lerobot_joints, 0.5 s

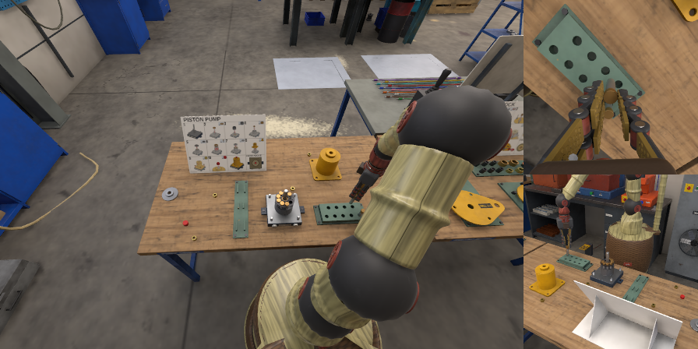R joints 55 4 34 101 0 40 -84, 311 -406 987, 0 0 -100, 48 -88 0, 17. Torso joints 249. Base. Camera 43 154 1734, 56 -24 -79, -40 -92 0
{"j1.pos": 55.4, "j2.pos": 4.3, "j3.pos": 34.1, "j4.pos": 101.0, "j5.pos": 0.4, "j6.pos": 40.3, "j7.pos": -84.4, "grip.pos": 13, "t1.pos": 249.3, "forward.pos": 0.0, "left.pos": 0.0, "turn_left.pos": 0.0}

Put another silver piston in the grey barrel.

{"j1.pos": 42.5, "j2.pos": -4.9, "j3.pos": 34.0, "j4.pos": 109.5, "j5.pos": 0.4, "j6.pos": 41.0, "j7.pos": -79.1, "grip.pos": 7, "t1.pos": 249.4, "forward.pos": 0.1, "left.pos": 0.1, "turn_left.pos": 0.0}
